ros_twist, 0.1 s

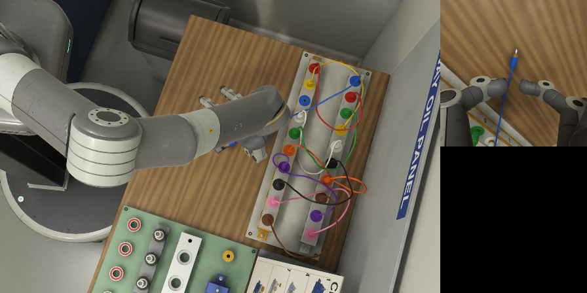R 561 -18 49, -15 4 -99, -64 76 12, 15, tips 0 -20 158, 30 125 157, 0 18 160, -30 119 162. Base. Camera 543 -364 1408, -2 23 -97, 99 10 0

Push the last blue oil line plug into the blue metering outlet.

twist: {linear: {x: -0.006, y: 0.002, z: -0.119}, angular: {x: 0.00, y: 0.00, z: 0.00}}
gripper: {position: 0.015}
thumb: {thumb_x: 0.000, thumb_y: 0.000, thumb_z: 0.000}
index: {index_x: 0.000, index_y: 0.000, index_z: 0.000}
middle: {middle_x: 0.000, middle_y: 0.000, middle_z: 0.000}
ring: {ring_x: 0.000, ring_y: 0.000, ring_z: 0.000}
cmd_vel: {linear: {x: 0.000, y: 0.000}, angular: {z: 0.00}}
